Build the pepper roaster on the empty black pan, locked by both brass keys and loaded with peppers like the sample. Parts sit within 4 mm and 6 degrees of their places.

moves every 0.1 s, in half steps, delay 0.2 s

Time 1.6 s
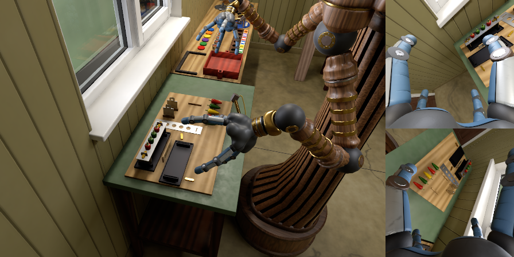C542 R537657592466566433406478526195t500390679i646500658m500609679r354500658e642675639 L514657407418555518516492598195t500610679i610500679m500390679r390500679e647686418

R504502503504498503500t500505500m500496500 L503506507498502500500t500495500i495500500m500505500r505500500e470522533
R504506509513490504500t500510500m500490500 L502528523496506497500t500490500i490500500m500510500r510500500e486516534
R505510515523484508500t500512500m500488500 L500546536493510495500t500488500i488500500m500512500r512500500
R505512517527480509500t500510500m500489500e497466540 L500558547491514492500t500490500i489500500m500511500r511500500
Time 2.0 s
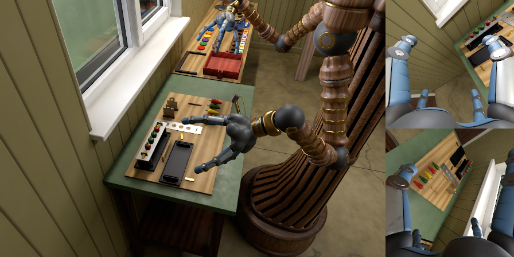C542 R537658593467568435406475522190t500395679i646500658m500605679r354500658e642674641 L514660409419555519518494598190t500605679i605500679m500395679r395500679e641691426

R505514517529480509500t500507500m500489500e505454554 L501564553491516492500t500493500i489500500m500511500r511500500
R505514517529480509500t500505500m500489500e502460545 L500566555491518492500t500495500i489500500m500511500r511500500
R507514518529480509500t500505500m500489500e500464536 L500566557489518494500t500495500i489500500m500511500r511500500e524496504
R505514517528480511500t500506500m500489500e506454548 L497562560489520494500t500494500i489500500m500511500r511500500e518496503
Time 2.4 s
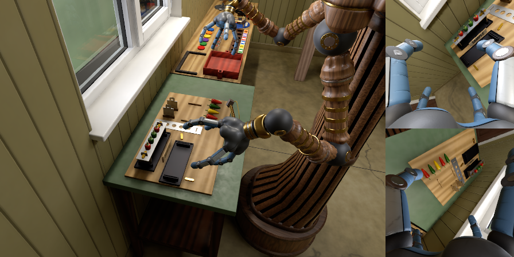C542 R538661597471579446406466501164t500407679i646500658m500591679r354500658e642666650 L513674420424561524529500596165t500594679i591500679m500409679r409500679e648691430

R505514517528480511500t500507500m500489500e506454544 L495558564489520494500t500493500i489500500m500511500r511500500e514492492
R505514517529480509500t500508500m500489500 L494552568489522496500t500492500i488500500m500512500r512500500
R505514517529482509500t500508500m500489500 L491546570488524498500t500491500i488500500m500512500r512500500
R505514515529482509500t500508500m500489500 L491542572488524498500t500491500i488500500m500512500r512500500
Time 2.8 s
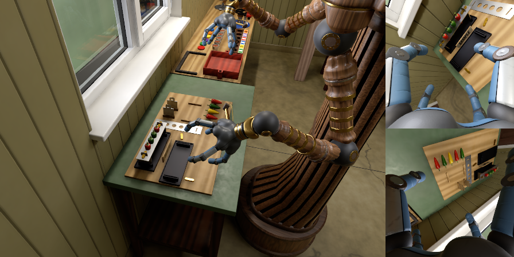C542 R538665602472587460411461477143t500414679i646500658m500578679r354500658e643658658 L511688435430566529544507590144t500586679i578500679m500422679r422500679e652689429

R505514515529480509500t500508500m500488500 L488538575488524500500t500491500i488500500m500512500r512500500
R505516515529480509500t500508500m500488500 L488534577486526501500t500491500i488500500m500512500r512500500
R507514518529480509500t500508500m500488500 L485528581485528503500t500491500i488500500m500512500r512500500e467506490
R507514518529480509500t500509500m500488500 L483520582485530503500t500489500i488500500m500512500r512500500e459508493
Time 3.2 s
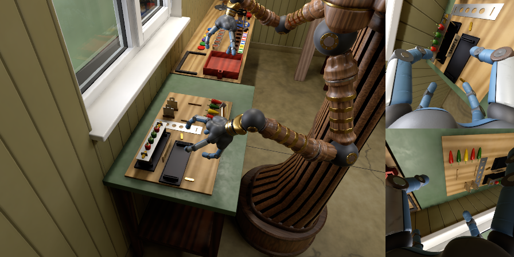C542 R539669606470592475419462456120t500424679i646500657m500564679r354500657e644654661 L509697452436569534560516578119t500574679i564500679m500436679r436500679e649689427

R505514515528480511500t500511500m500487500 L483516580483530505500t500488500i488500500m500512500r512500500e453512502
R505516515526482511500t500512500m500487500 L481512580482530507500t500488500i487500500m500513500r513500500e450514509
R507516516527482509500t500512500m500487500 L481504580482532509500t500488500i487500500m500513500r513500500
R507514518529480509500t500513500m500487500 L481500574480530509500t500487500i487500500m500513500r513500500
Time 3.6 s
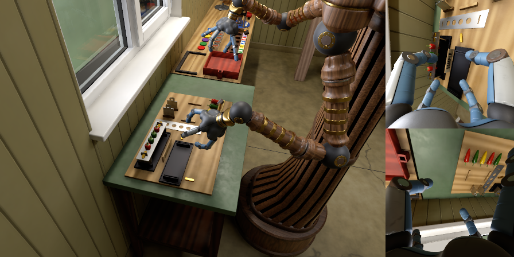C542 R540673610465593490430467436093t500437679i646500657m500550679r354500657e647650664 L504701471442572539575528560091t500561679i550500679m500450679r450500679e640691426

R507516518529480509500t500513500m500487500 L481498570480530509500t500487500i487500500m500513500r513500500
R505516515529480509500t500513499m500487499 L482494566480530511500t500487500i487500500m500513500r513500500
R505516515528480511500t500513499m500486499e519478518 L483490560480528511500t500487500i494500500m500507500r506500500
R507516516528482511500t500513500m500487500 L482488556480528511500t500487499i494500499m500506499r506500499
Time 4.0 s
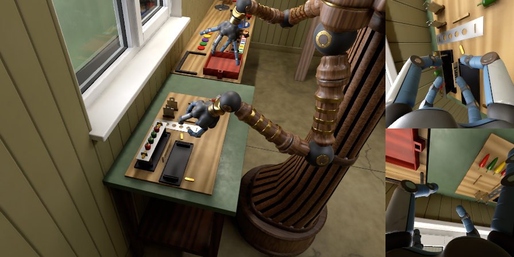C542 R540677615459591505444479420063t500453679i646500657m500535679r354500657e650647667 L500701487447574541584542535060t500545679i535500679m500465679r465500679e628695433

R507514516527482509500t500511500m500488500 L482488554480528511500t500487499i496500499m500504499r504500499
R507514516525482509500t500511500m500494500 L483488548477526512500t500495498i489500496m500511496r511500496
R506512511521484508500t500512500m500494499 L484486544477526512500t500500501i499500500m500501500r501500500
R506506503511492504500t500512500 L487484540477526512500t500498501i500500501m500500501r500500501
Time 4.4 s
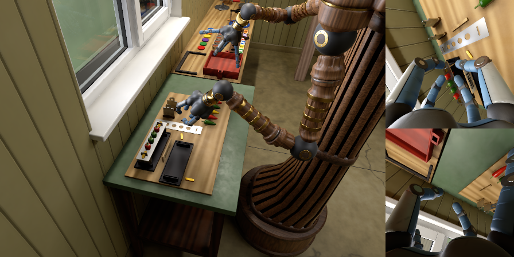C542 R541680619450585517457493410035t500467679i646500657m500522679r354500657e656642671 L496699499449576540585552508038t500530678i528500678m500472678r472500678e618698444

R502500500t500511500m500497500 L487486538476526512500t500490496i489500495m500511495r511500495
Rt500504497i498500502m500490495r502500502 L486488534476524512500t500499500i501500501m500499501r499500501
Rt500501500i501500500m500499500r499500500 L486486530476524512500t500499501
Rt500503499i500500501m500496498r500500501 L489486526474524510500
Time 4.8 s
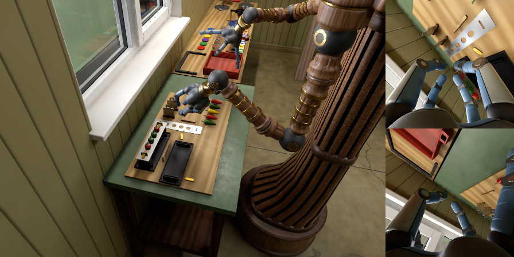C542 R541681620448583519461497408017t500480678i646500658m500517678r354500658e657642671 L492696508450579536579559481026t500525676i521500676m500480676r479500676e611699459

Rt500512495i496500503m500487492r504500503 L491488525474524510500t500500501
R503498496t500500501i500500499m500503502r500500499 L492488523474524511500
Rt500499500i501500499m500501500r499500499 L492492523474522511500
Rt500503499i497500502m500495498r503500502 L491496525474522511500
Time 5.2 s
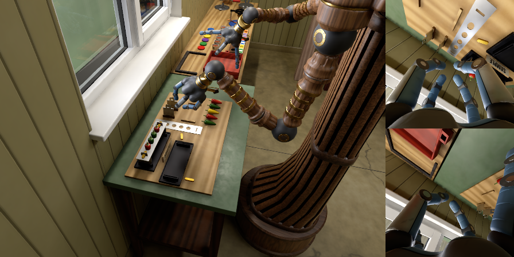C542 R541681620448583519461497408001t500487675i643500660m500508673r357500660e657642671 L490694514450581530567558455035t500528679i527500679m500473679r473500679e607699472

Rt500499502i502500499m500505503r498500499 L494502533474522511500
L497512540472522509500
L499526551472522509500
L502540559476520508500
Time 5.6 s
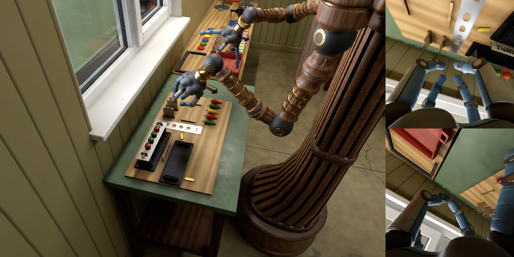C542 R541681620448583519461497408010t500484678i646500658m500513677r354500658e657642671 L488695521448582521553551432035t500528679i527500679m500473679r473500679e605698479

L502550559479516506500
Rm500501500 L493554550485512505500e507496519
L483552536491506504500e503496519
L476548518496502501500
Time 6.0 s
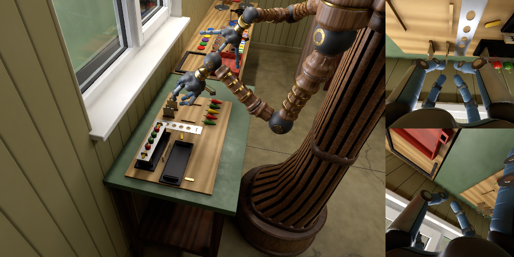C542 R541681620448583519461497408015t500482679i646500657m500517679r354500657e657642671 L487705534446583514541541418035t500528679i527500679m500473679r473500679e606697482

L477538504
L488518500
hold
hold
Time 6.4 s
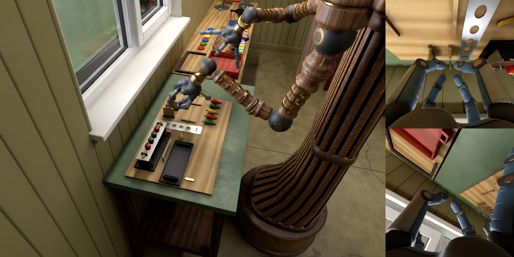C542 R541681620448583519461497408016t500482679i646500657m500518679r354500657e657642671 L482714537446583513540539417036t500528679i527500679m500473679r473500679e606697484

L503498496
hold
hold
R501498496 L501498496
R501496496 L501498494
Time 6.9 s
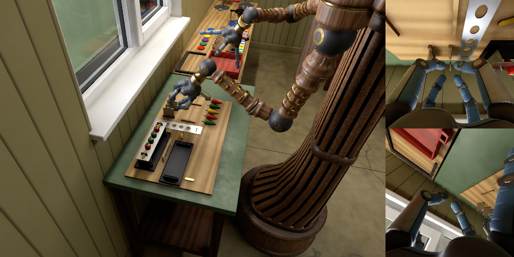C542 R541681620448583519461497408016t500482679i646500657m500518679r354500657e657642671 L483714537446583513540539417036t500528679i527500679m500473679r473500679e606697483

hold
hold
hold
L487514502t500498499i498500499m500502499r502500499
L475530504502500502500t500494498i493500497m500507497r507500497
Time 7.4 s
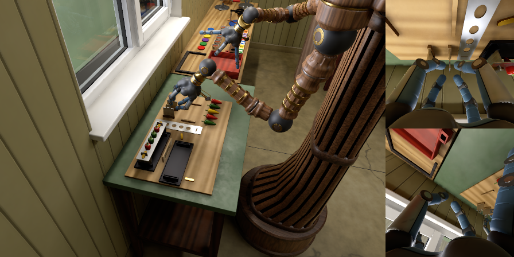C542 R541681620448583519461497408016t500482679i646500657m500518679r354500657e657641671 L483714537446583513540539417036t500528679i527500679m500473679r473500679e606697483

L469540505t500497500i498500500m500502500r502500500
L469544505t500496498i494500497m500506497r506500497
L471542503t500501501i501500502m500498502r499500502
L477534504i501500501m500499501r499500501
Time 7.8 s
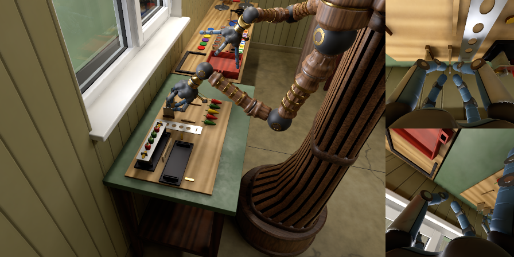C542 R541681620448583519461497408016t500482679i646500657m500518679r354500657e657641671 L477721538445582513540540417028t500524678i524500678m500476678r476500678e604696486

L488520500
hold
hold
hold
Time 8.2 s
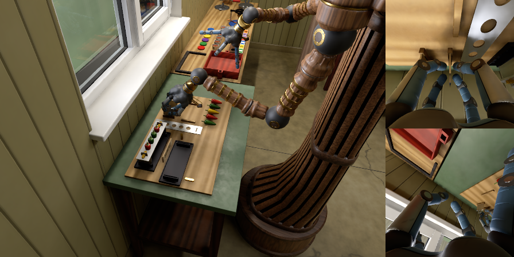C542 R541681620448583519461497408016t500482679i646500657m500518679r354500657e657641671 L472727539445582513540540418029t500525679i524500679m500476679r476500679e603696487

Lt500497500i498500500m500502500r502500500
Lt500495500i495500500m500504500r505500500
Lt500495500m500505500
Lt500495500i495500500m500505500r505500500
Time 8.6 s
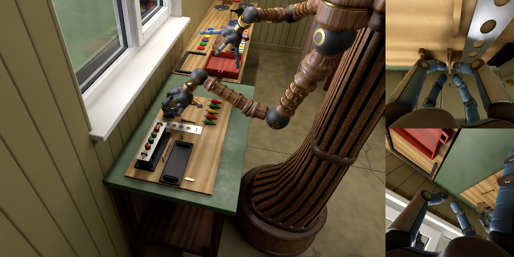C542 R541681620448583519461497408016t500482679i646500657m500518679r354500657e657641671 L473727539445582514540540418026t500522679i523500679m500477679r477500679e603696487

Lt500495500i495500500m500505500r505500500
Lt500495500i495500500m500505500r505500500
Lt500495500i495500500m500505500r505500500
Lt500495500i494500500m500505500r506500500
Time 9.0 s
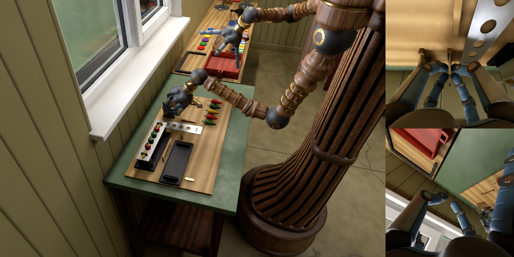C542 R541681620448583519461497408016t500482679i646500657m500518679r354500657e657641671 L473727539445582514540540418014t500516679i517500679m500483679r483500679e603696487

Lt500499500i494500500m500506500r506500500
Lt500498499i497500499m500503499r502500499
Lt500493495i490501493m499510493r509500493
Lt500486492i483501488m499517488r517499488
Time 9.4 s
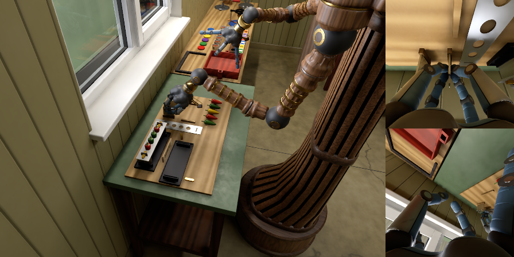C542 R541681620448583519461497408016t500482679i646500657m500518679r354500657e657641671 L473727539445582514540540418009t500515680i514499681m501486680r486501680e603696487

Lt500484490i478501485m499522485r522499485
Lm499520487r519498488
Li480502487
hold
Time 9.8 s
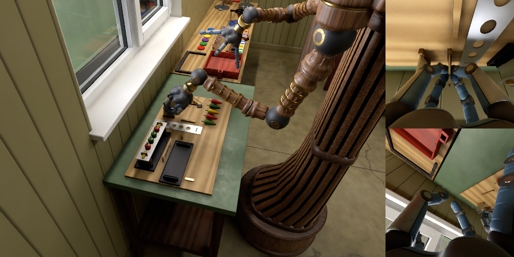C542 R541681620448583519461497408016t500482679i646500657m500518679r354500657e657641671 L472727539445582514540540418005t500512678i512499678m501488678r488501677e603696487

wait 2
L502472498
L503446496i480503488m498520488
L502430486
L503422472e489492525
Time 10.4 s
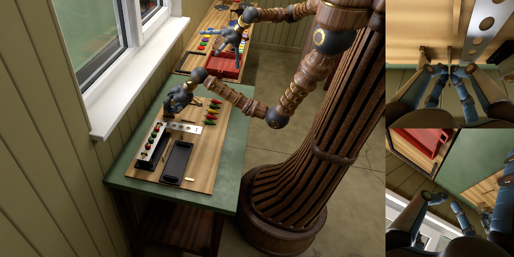C542 R541681620448583519461497408016t500482679i646500657m500518679r354500657e657641671 L473721539445582514540540417005t500512678i512499678m501488678r489501677e603695489

L506422446502500502500i480504487r518497489e494496511
L508430424e496502491
R501498494 L508444408500500502500e496504475
L508456400499500504500e500506465
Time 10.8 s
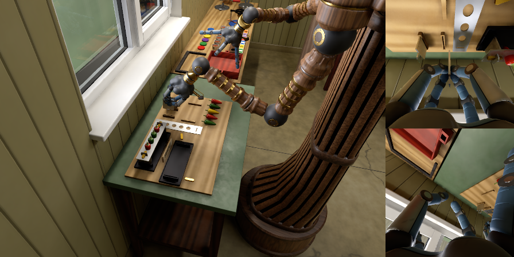C542 R541681620448583519461497408016t500482679i646500657m500518679r354500657e657642671 L474705529444581514539541418005t500512678i512499678m501488678r488501677e602695489

L509468396501500504500e506510456
L511478394501500504500e509510451
L511486394i480505487m497519488r518496489
L511492392502500502500
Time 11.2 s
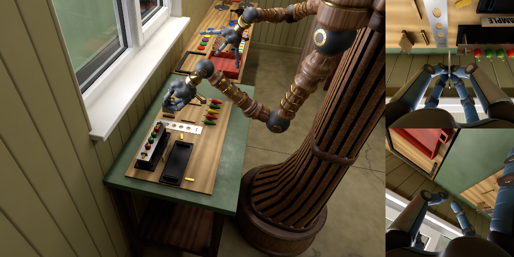C542 R541681620448583519461497408016t500482679i646500657m500518679r354500657e657641671 L476698507441580515537543418005t500512678i512499678m501488678r488501677e603697478

L511496392501498504500
L511498392501498504500
L511500392501500504500
L511502392501500504500i480506487
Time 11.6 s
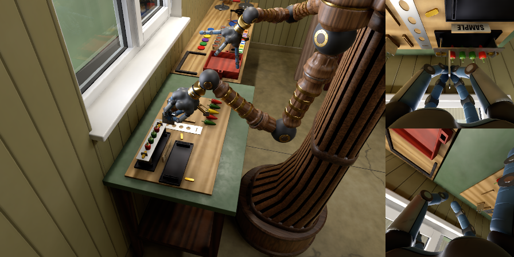C542 R541681620448583519461497408016t500482679i646500657m500518679r354500657e657641671 L478696483439578515537544418005t500512678i512499678m501488678r488501677e607699465

L513508395501500504500
L511512394
L511516394499500504500
L512524399499500504500e529498454
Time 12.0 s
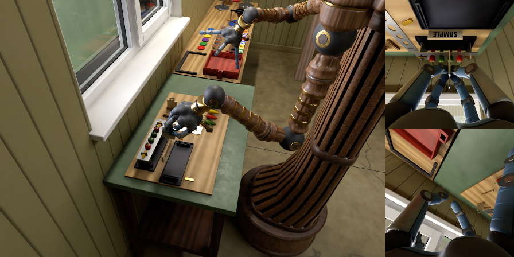C542 R541681620448583519461497408016t500482679i646500657m500518679r354500657e657641671 L480698460437576516535546419005t500512678i512499678m501488678r488501677e613699455

L512538402501498504500i480507487m496519488r517495490e536496450
L510546410501498504500e536494456
L510550424
L508550445500500502500
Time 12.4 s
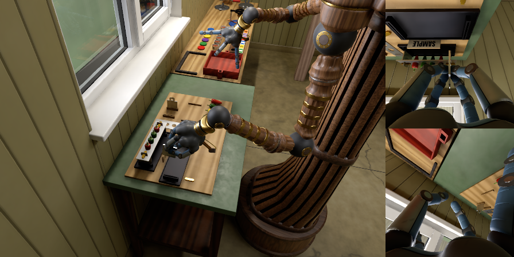C542 R541681620448583519461497408016t500482679i646500657m500518679r354500657e657641671 L482706439435574516534547419005t500512678i512499678m501488678r488501678e620698445

L506548469500500502500
L504542489
L505524497
hold
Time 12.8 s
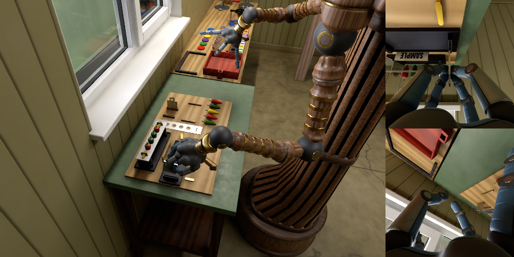C542 R541681620448583519461497408016t500482679i646500657m500518679r354500657e657641671 L483717430434574516534548419005t500512678i512499678m501488678r488501678e626697439

Lt501486491i480508486r517494489
hold
hold
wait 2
L502496500
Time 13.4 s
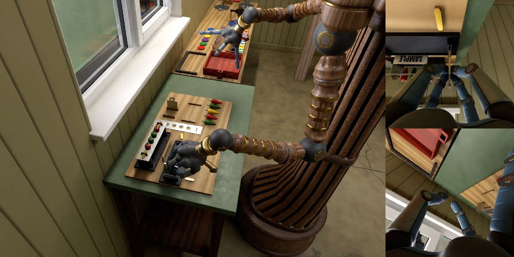C542 R541681620448583519461497408016t500482679i646500657m500518679r354500657e657641671 L483718431435574516534548419005t500512678i512499678m501488678r488501678e627697439

hold
L502498500t501486492i480509487m495519488
hold
hold
L502506498
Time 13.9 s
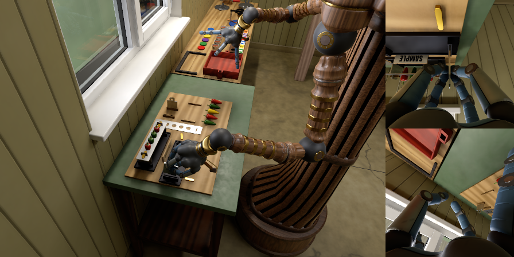C542 R541681620448583519461497408016t500482679i646500657m500518679r354500657e657641671 L483718431435574516534548419005t500512678i512500678m501488678r488501678e627697439

L502514498500502500500
L502514498
L504512499t501485491i480510487r517493490
L507508497
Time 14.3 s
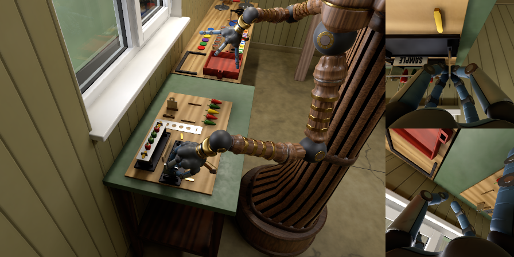C542 R541681620448583519461497408016t500482679i646500657m500518679r354500657e657641671 L483720431435574517533548419005t500512678i512500678m501488678r488501678e627696438

L507504497
L500504498499500492500
L494506501497500485500
L489506504495500483500
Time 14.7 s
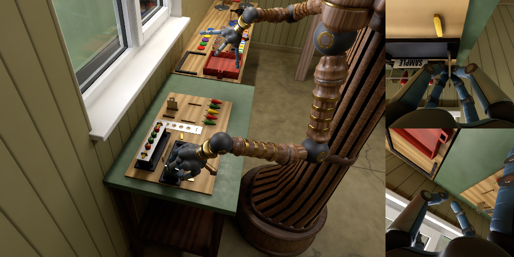C542 R541681620448583519461497408016t500482679i646500657m500518679r354500657e657641671 L483722430437575516534547419005t500512678i512500678m501488678r488501678e627697439

L491508503495500485500
L497506504498500489500
hold
hold
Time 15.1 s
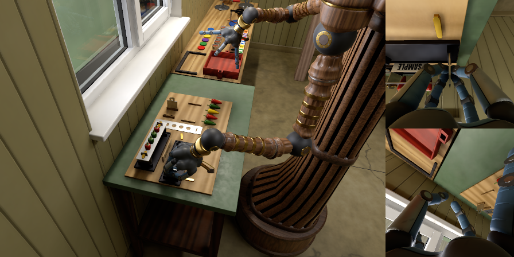C542 R541681620448583519461497408016t500482679i646500657m500518679r354500657e656641671 L482724431445582515539541417005t500512678i512500678m501488678r488501678e615699450

hold
L502504498
L500510500
L502510500t501485491i480511487m494519488r517492490
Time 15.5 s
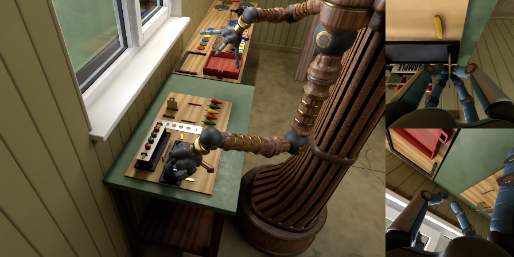C542 R541681620448583519461497408016t500482679i646500657m500518679r354500657e657641671 L482725431445582514539540417005t500512678i512500678m501488678r488501678e615699451

L502508500t501489493i484504490m496515491r513496492
Lt500496498i495503497m498505497r504498498
L502502498t500501500i501500500m500499500r499500500
Lt500501500m500499500r499500500
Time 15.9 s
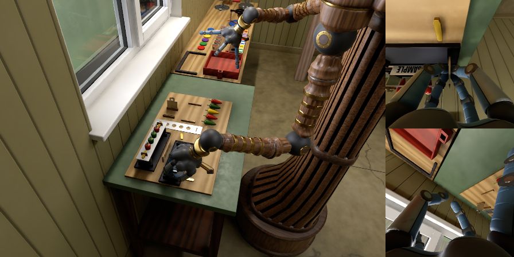C542 R541681620448583519461497408016t500482679i646500657m500518679r354500657e657641671 L482726431445582514539540417005t500513678i513499678m501488678r488501678e616699449

Lt500502500i502501500m500499500r498500500
Lt500502500i502501500m499498500r498500500
Lt500505500i505501500m499495500r494499500
Lt500506500i506501500m499494500r493499500
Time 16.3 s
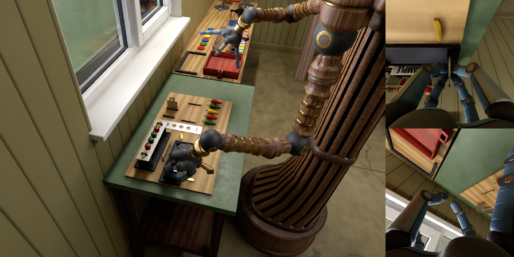C542 R541681620448583519461497408016t500482679i646500657m500518679r354500657e657641671 L482727431445582515539540417010t500515679i515499678m501485678r486501678e616699449

Lr495499500
Li502501501r497499501
Lt500500501
hold
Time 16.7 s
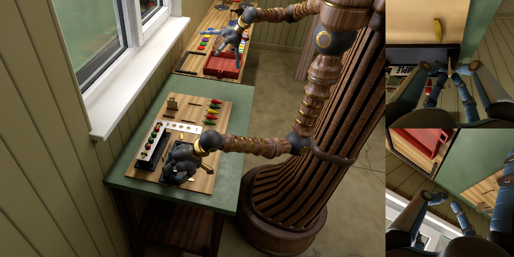C542 R541681620448583519461497408016t500482679i646500657m500518679r354500657e657641671 L482727431445582515539540417021t500521679i520500678m500480678r480500678e616699449

Lt500499500
hold
hold
L515480497t500506500i505500500m500495501r495500500
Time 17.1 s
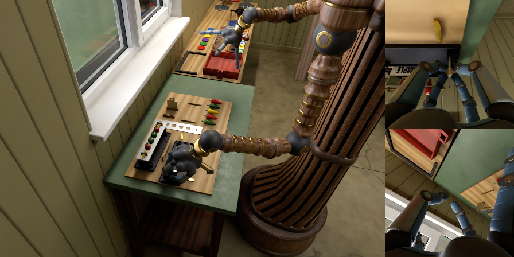C542 R541681620448583519461497408016t500482679i646500657m500518679r354500657e657641671 L482727431445582515539540417021t500520679i520500679m500480678r479500679e616699449

L530456493i506500500
L541438497m500495500e527496464
L547434511e529494465
L535448545500500500500e523496476
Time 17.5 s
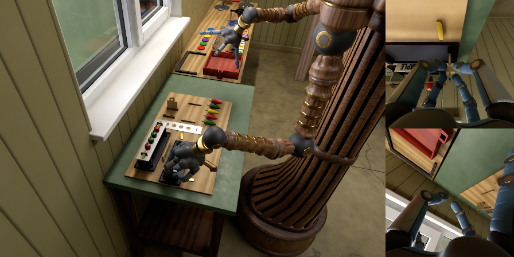C542 R541681620448583519461497408016t500482679i646500657m500518679r354500657e657641671 L487718430445582514539540417031t500525679i525500679m500475679r475500679e620698444

L518468579e514498488
L506484601e505498497
L502490604
L502492604
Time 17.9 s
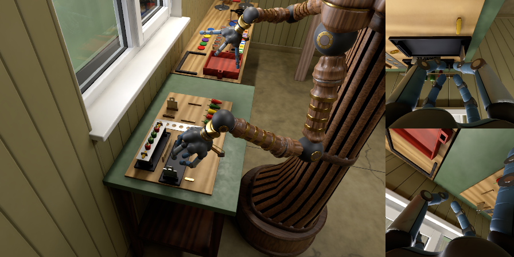C542 R541681620448583519461497408016t500482679i646500657m500518679r354500657e656641671 L492710446445582513540540417032t500526679i526500679m500474679r475500679e625697439

L502494602
L502492602
L502492602500500498500
L500494602
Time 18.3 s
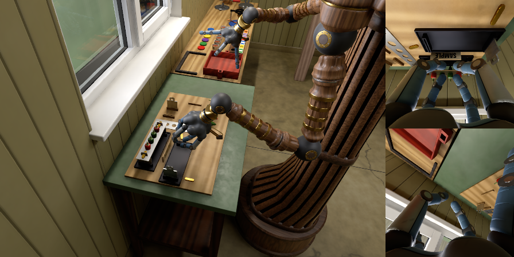C542 R541681620448583519461497408016t500482679i646500657m500518679r354500657e656641671 L492709469445582514539540417032t500526679i526500679m500474679r475500679e622698442

L500494602
L502494602
L502492602
L502492602
